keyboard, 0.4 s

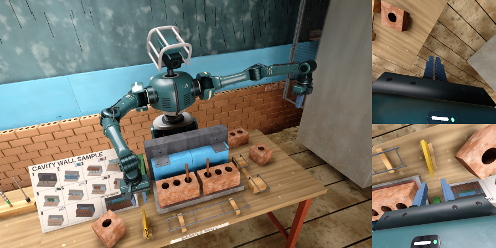R -246 692 557, 1 100 -1, -96 0 -26, 34. L 583 511 994, 0 100 1, 80 0 59, 5. Base. Camera 1555, -4 51 86, 100 7 0

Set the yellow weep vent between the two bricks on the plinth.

R> d5 f24 s1 L> z3
